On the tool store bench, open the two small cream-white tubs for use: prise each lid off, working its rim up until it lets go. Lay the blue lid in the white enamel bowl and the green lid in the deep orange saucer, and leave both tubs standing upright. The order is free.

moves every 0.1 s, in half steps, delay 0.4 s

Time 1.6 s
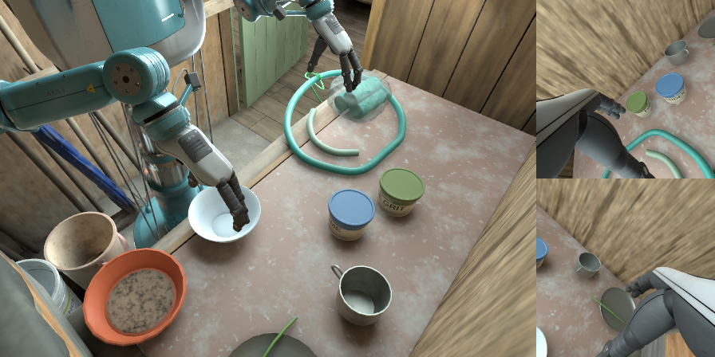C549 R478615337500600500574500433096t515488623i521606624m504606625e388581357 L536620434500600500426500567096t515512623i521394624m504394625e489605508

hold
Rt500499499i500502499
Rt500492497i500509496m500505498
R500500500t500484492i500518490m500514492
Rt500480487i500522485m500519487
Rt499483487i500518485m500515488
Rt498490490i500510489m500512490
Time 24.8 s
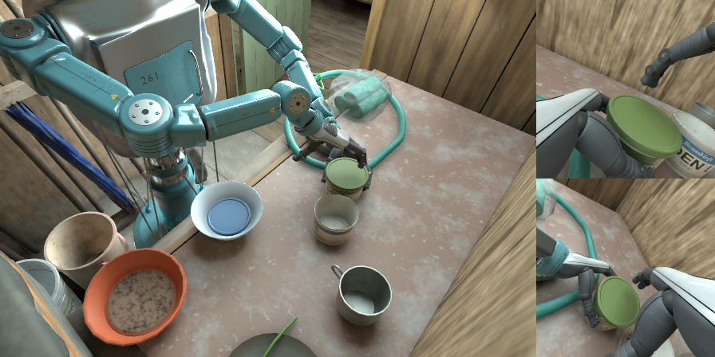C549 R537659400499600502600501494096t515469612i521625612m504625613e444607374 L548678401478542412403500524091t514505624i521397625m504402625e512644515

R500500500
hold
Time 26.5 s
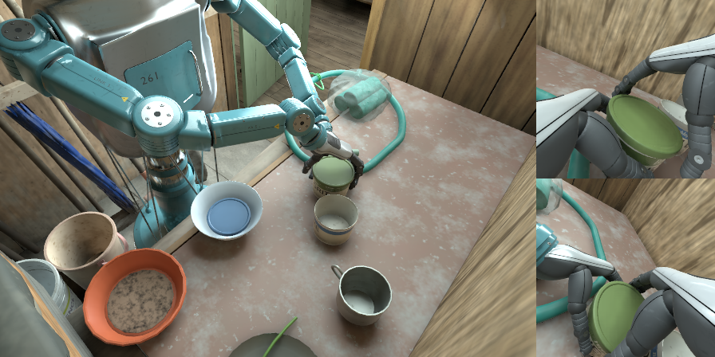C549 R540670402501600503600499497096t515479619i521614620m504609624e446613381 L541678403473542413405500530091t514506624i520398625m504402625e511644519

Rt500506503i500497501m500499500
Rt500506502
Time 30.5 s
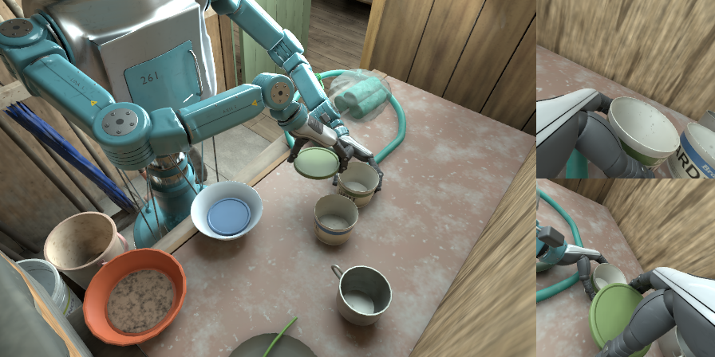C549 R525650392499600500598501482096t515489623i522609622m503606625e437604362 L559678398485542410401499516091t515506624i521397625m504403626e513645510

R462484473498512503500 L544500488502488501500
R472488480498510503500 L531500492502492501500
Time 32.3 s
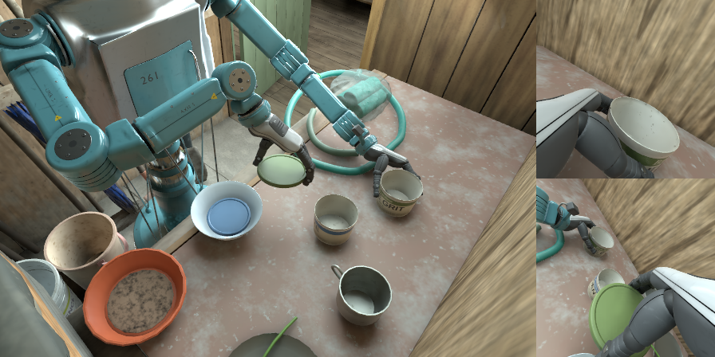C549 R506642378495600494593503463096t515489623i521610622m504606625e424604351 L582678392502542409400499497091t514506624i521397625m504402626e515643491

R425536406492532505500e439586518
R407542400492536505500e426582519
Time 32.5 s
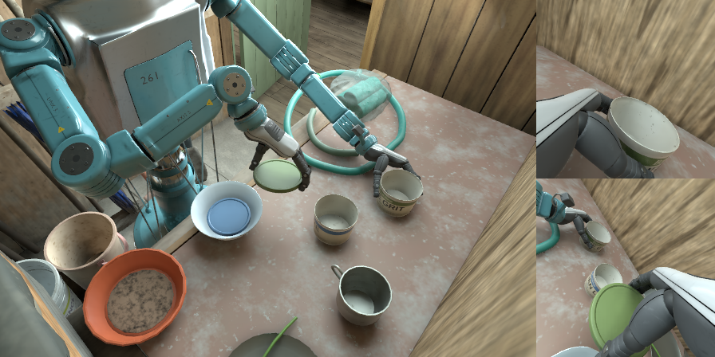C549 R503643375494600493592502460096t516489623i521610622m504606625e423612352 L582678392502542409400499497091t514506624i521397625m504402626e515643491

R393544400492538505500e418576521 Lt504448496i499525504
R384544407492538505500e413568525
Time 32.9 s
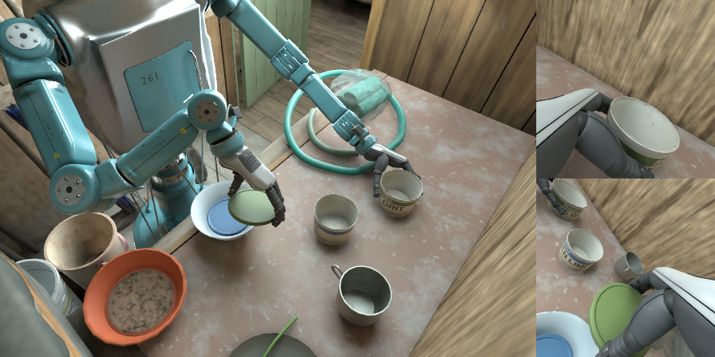C549 R489649357490599489582502443096t516489623i521610622m504606625e413630355 L582678392502542409400499497091t514506624i521397625m504402626e515643491

R382534439495532504500e418540531
R389526450495528504500e427530529
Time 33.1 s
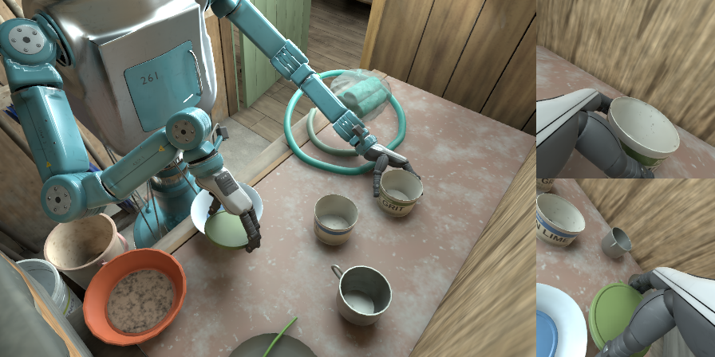C549 R477654346487599489573502432096t516489623i521610622m504606625e404638357 L582678392502542409400499497091t514506624i521397625m504402626e515643491

R401520462495526504500e437524528
R415516469498522503500t499534504i498481505e449518527
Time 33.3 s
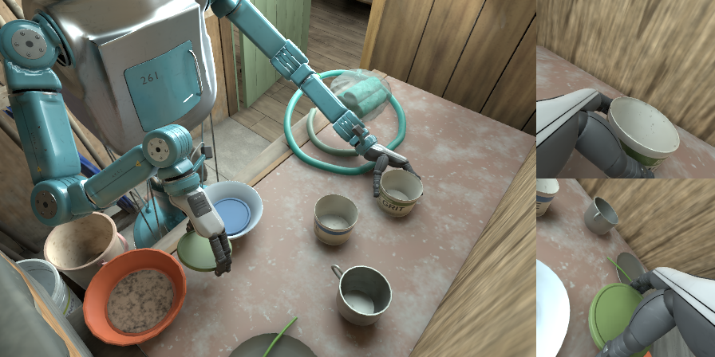C549 R464659338484598489563501422096t516489623i521610622m504606625e394644360 L582678392502542409400499497091t514506624i521397625m504402626e515643491

R433510478498516503500e460512522
R452506486498512503500e471508515
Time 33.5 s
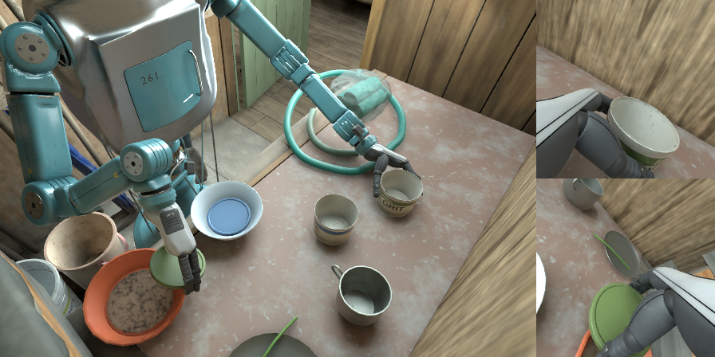C549 R451662332482598489554501416096t516489623i521610622m504606625e386649363 L582678392502542409400499497091t514506624i521397625m504402626e515643491

R469504492499508502500e485504509
hold
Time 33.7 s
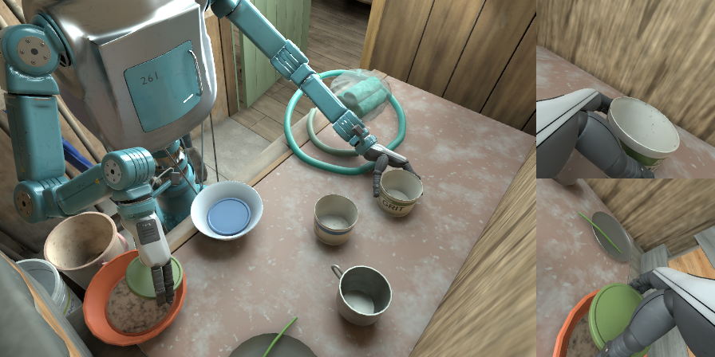C549 R441664328480597490546500411096t516489623i521610622m504606625e378651366 L582678392502542409400499497091t514506624i521397625m504402626e515643491

hold
R500500500
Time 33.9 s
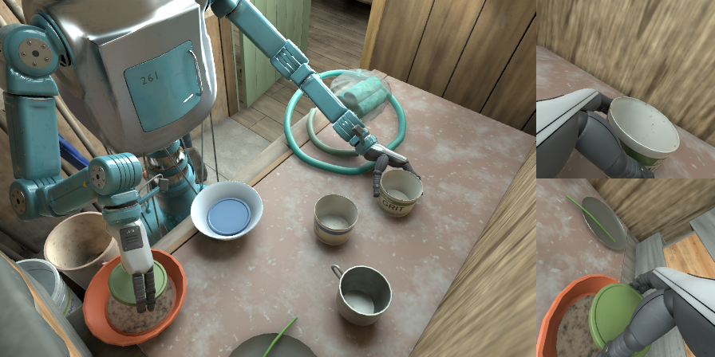C549 R434665326479597490541500409096t515489623i521610622m504606625e374653369 L582678392502542409400499497091t514506624i521397625m504402626e515643491

R500500500
R500502500
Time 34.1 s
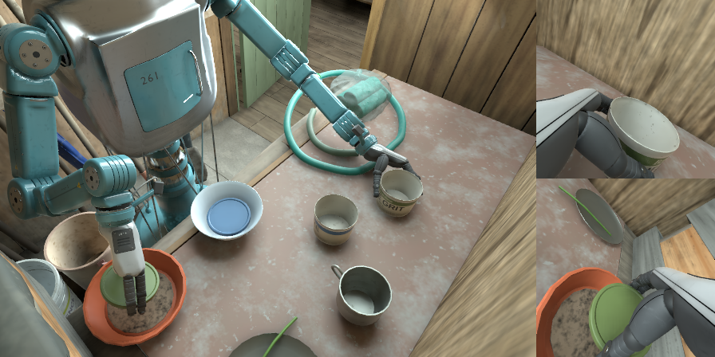C549 R432665325478597491539500408096t515489623i521610622m504606625e372653370 L582678392502542409400499497091t514506624i521397625m504402626e515643491

R499522502
R495548504
R495564504t501534504i498482504m502486502
R498566503
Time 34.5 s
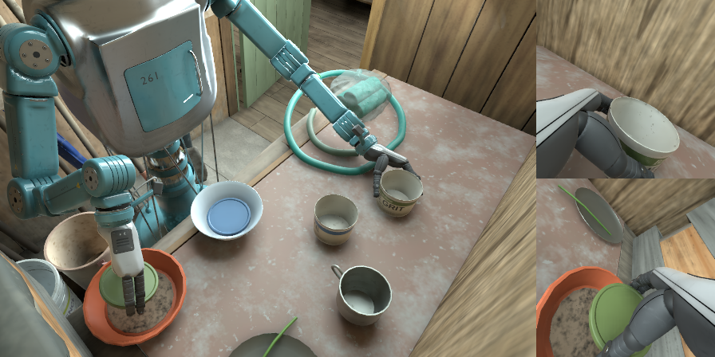C549 R431665325478597491539500408096t515489623i521610622m504606625e372653370 L582678392502542409400499497091t514506624i521397625m504402626e515643491

R499556502
R499540502
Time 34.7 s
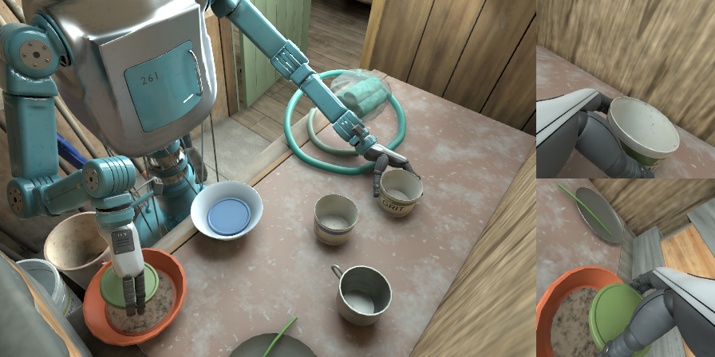C549 R431667325478597491539500408096t515489623i521610622m504606625e371654371 L582678392502542409400499497091t514506624i521397625m504402626e515643491

R499522502
R500508500
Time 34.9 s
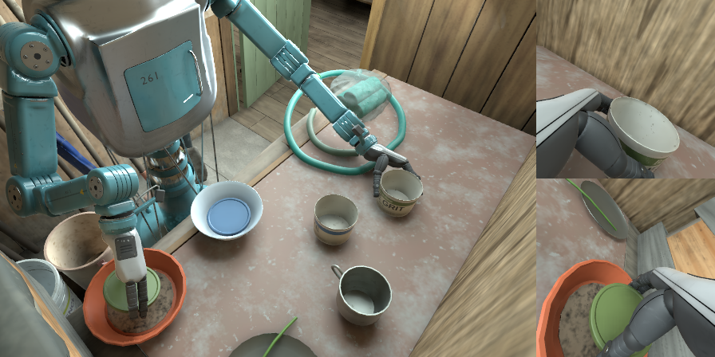C549 R431673326478597491539500408096t515489623i521610622m504606625e368655374 L582678392502542409400499497091t514506624i521397625m504402626e515643491

hold
hold
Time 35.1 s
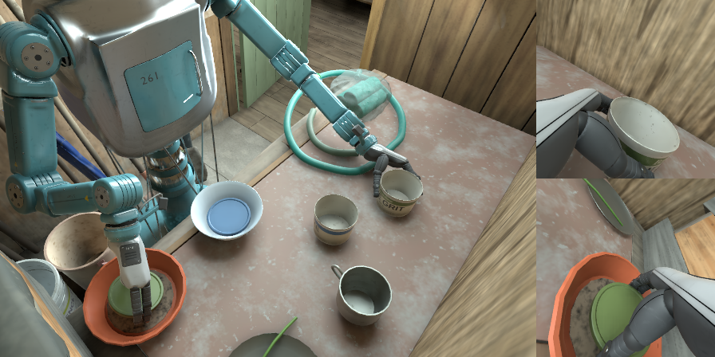C549 R431680326478597491539500408096t515489623i521609622m504606625e367656376 L582678392502542409400499497091t514506624i521397625m504402626e515643491

Rt500520504i498490503m501491501 Lt502468501i499514503m500513500
R501498498t500503501i500498501m500498500 L501498498t500495501i500502501m500502500
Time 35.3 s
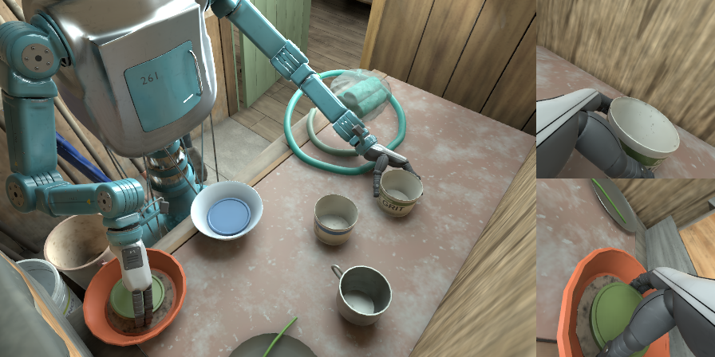C549 R431682326478597491539500408096t515489623i521609622m504606625e366657377 L582678392502542409400499497091t514506624i521397625m504402626e515643491

Rt500499500i500501500m500501500 Lt500501500i500499500m500499500
R501498498i500501499m500502499 Lt500501500m500499500
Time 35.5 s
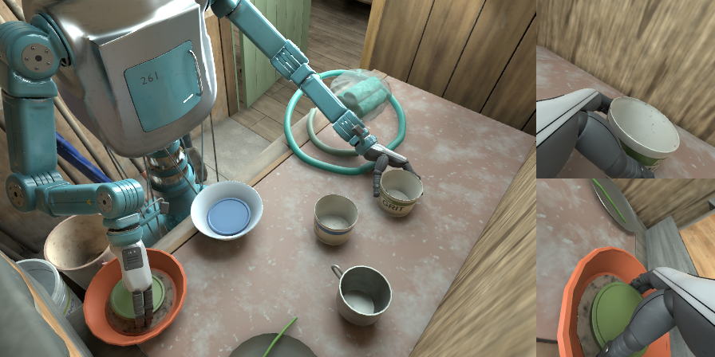C549 R431683326478597491539500408096t515489623i521609622m504606625e366657377 L582678392502542409400499497091t514506624i521397625m504402626e515643491

R501498498t500501500i500502499m500502499 Lt501501500i500501500m500498500
Rt500499500i500502498m500502498 Lt501501500i500499500m500497500
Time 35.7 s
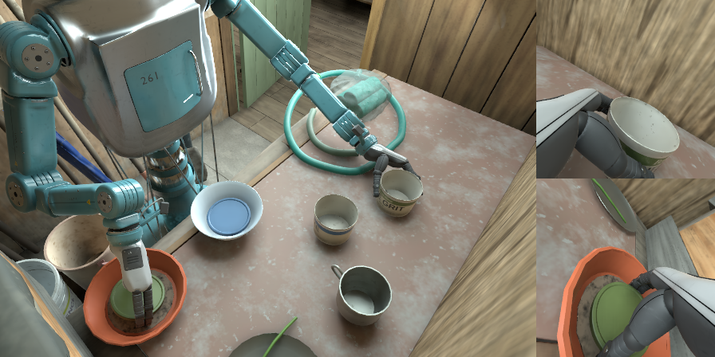C549 R431683326478597491539500408096t515488623i521609622m504606625e366657377 L582678392502542409400499497092t514506624i520397625m504402626e515643491

R501498498t500493496i500508494m500507495 Lt501505499i500494497m500491499
Rt500488493i500511492m500509494 L499498502t502511495i501486491m500486495
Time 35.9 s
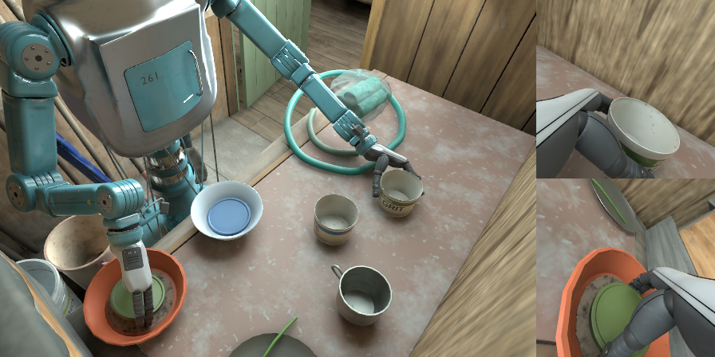C549 R431682326478597491539500408096t515485622i521611621m504608625e366657377 L582678392502542409400499497096t513509623i520394624m504401626e515643491

R501496498t500493495i500508495m500506496 L499490513t502513493i501483488m500488495
R499490497t500497498i500502499 L498484529t501508495i501492493
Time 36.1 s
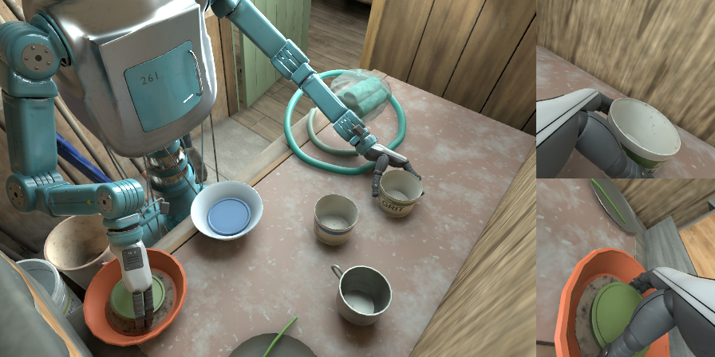C549 R431682326478597491539500408096t515486622i521612620m504609624e366657377 L582678392502542409400499497096t514511623i520395624m504400626e515643491

R500474500t500500499i500497502 L498476544t502502498i501500500m500497498
R499454502t500501500i500496503 L499468554t501498501i500504504e513486568
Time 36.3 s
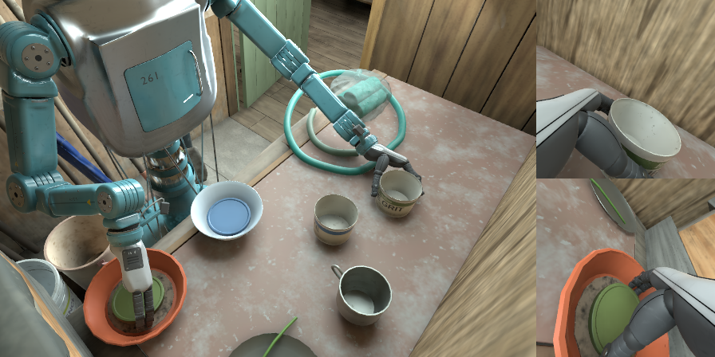C549 R431682325478597491539500408096t515481620i521616617m504612621e366656377 L582678392502542409400499497096t514514622i520393624m504395625e515643491

R500432504498500499500i500495503 L500464559i500504503e515480574
R503418507497500498500 L499460561500500500500e513474572
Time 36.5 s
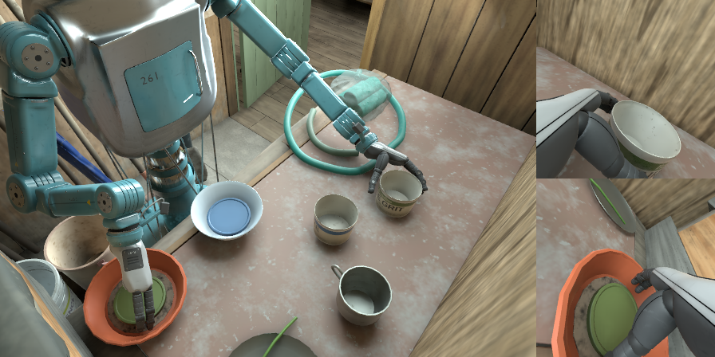C549 R431681325478597491539500408096t515477617i521622614m504617619e367656377 L582677393502542409400499497096t516522618i521382616m504387621e515643493

R511414512491500492500 L497456557i500501501e512470570
R521414516487500487500 L499450554e511466564
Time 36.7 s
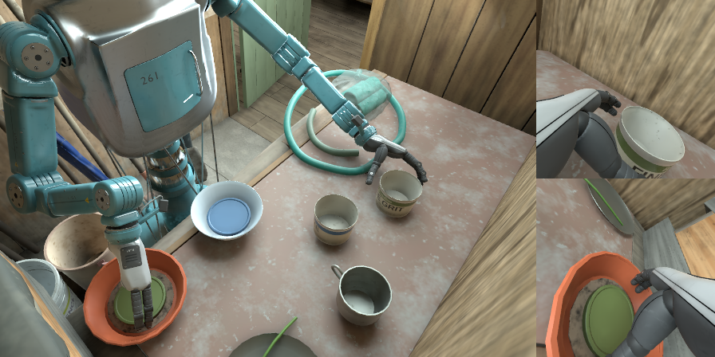C549 R431678325478597491539500408096t515477617i521620615m504617619e367656376 L582674399502542409400499497096t516523617i522382617m504385620e516642499

R526424519483498482500 L499454547500500500500t499500500e509466556
R528434520481498481500 L500456538e509466546
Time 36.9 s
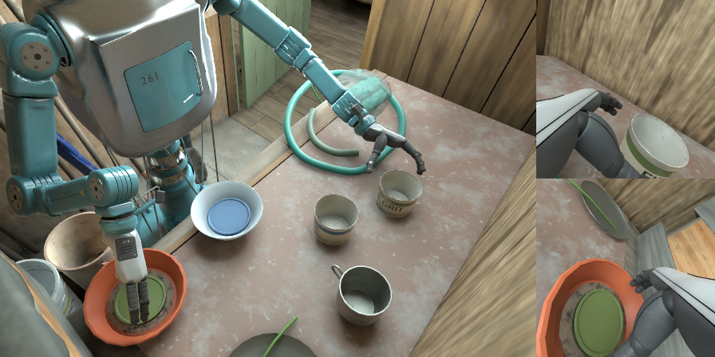C549 R431670326479597490539499408096t515477617i521617617m504617619e368655374 L581670405502542409400499497096t517522618i521385618m504385620e518640506

R521448518485500483500 L499466531
R517460514489500488500 L501472524
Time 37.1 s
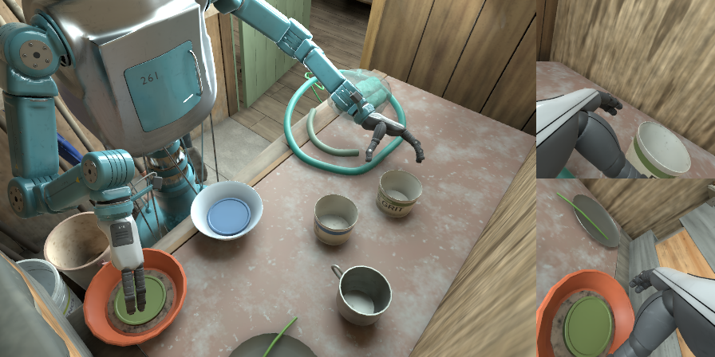C549 R432661327482597486539494408096t515477617i521616617m504617619e371654371 L581665411503542410400499497096t517521618i521385619m504385620e519637514

R510478506 L500484514
hold
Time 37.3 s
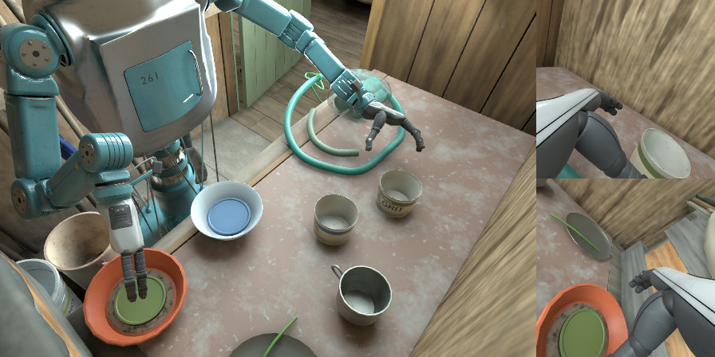C549 R436653329489597479539485409096t515477617i521616617m504617619e374654370 L581660416503542409400500497096t516521618i521385619m504385620e520634520

R500500500500500500500
hold
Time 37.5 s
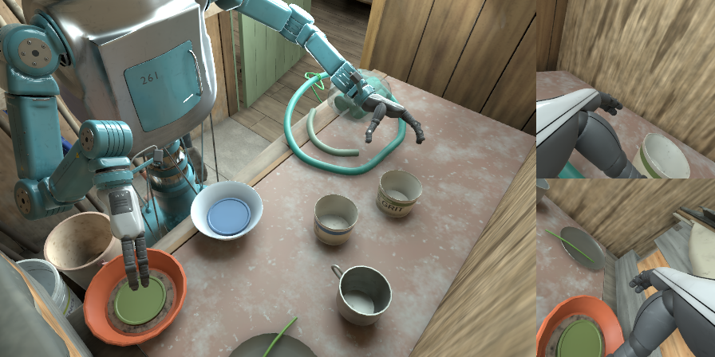C549 R438648330495597474538478410096t515477617i521616617m504617619e376654370 L581657419503543410400500497096t515521618i521385619m504385620e520631524

hold
R500502500
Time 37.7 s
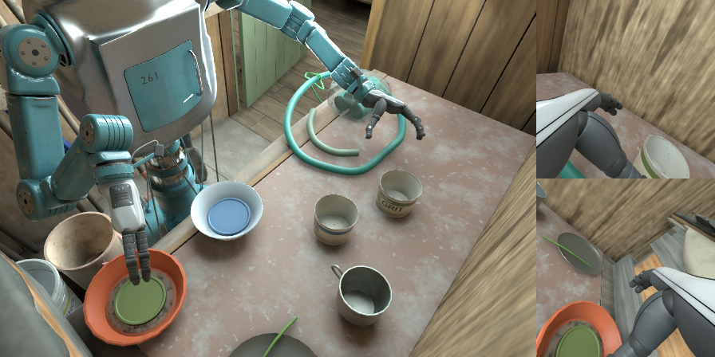C549 R439646331496596473538476410096t515477617i521616617m504617619e377653369 L581655420503542410400499497096t515521618i521385619m504385620e521629526

hold
hold
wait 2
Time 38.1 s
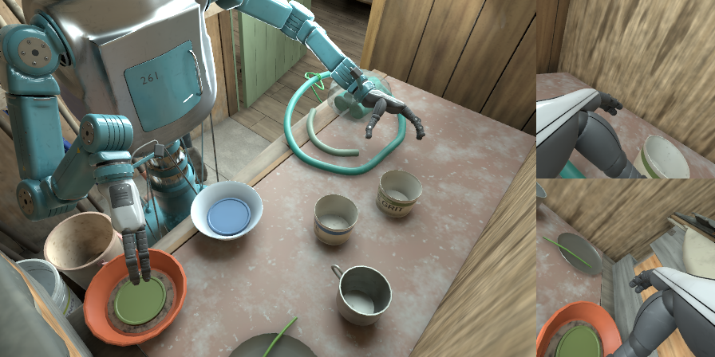C549 R439646331496596473538476410096t515477617i521616617m504617619e377653369 L581655420503542409400499497096t515521618i521385619m504385620e521629526

hold
hold
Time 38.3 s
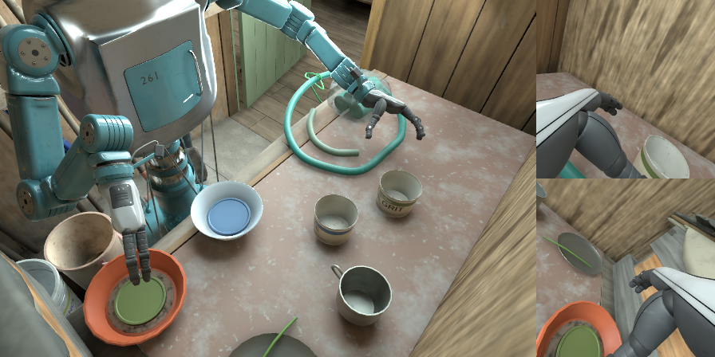C549 R439646331496596473538476410096t515477617i521616617m504617619e377653369 L581655420503542409400500497096t515521618i521385619m504385620e521629526

hold
hold
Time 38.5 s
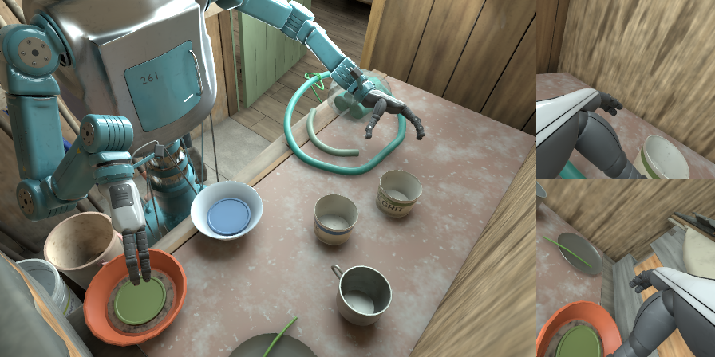C549 R439646331496596473538476410096t515477617i521616617m504617619e377653369 L581655420503542409400500497096t515521618i521385619m504385620e521629526

hold
hold
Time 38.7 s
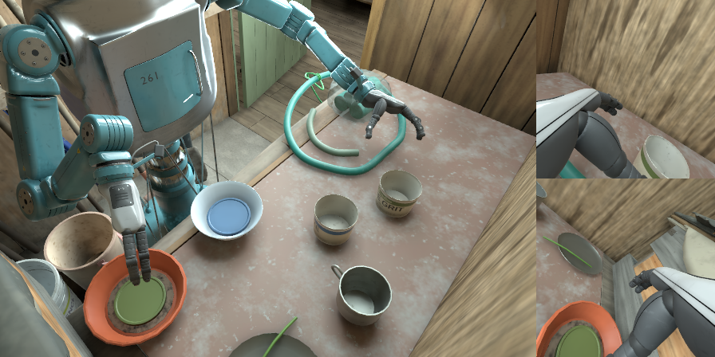C549 R439646331496596473538476410096t515477617i521616617m504617619e377653369 L581655420503542409400500497096t515521618i521385619m504385620e521629526

hold
hold
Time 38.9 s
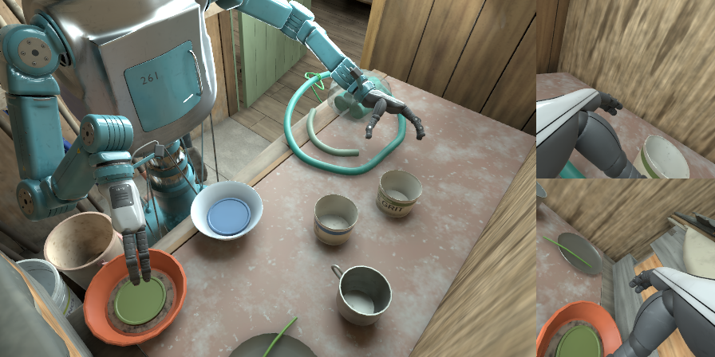C549 R439646331496596473538476410096t515477617i521616617m504617619e377653369 L581655420503542409400500497096t515521618i521385619m504385620e521629526

done
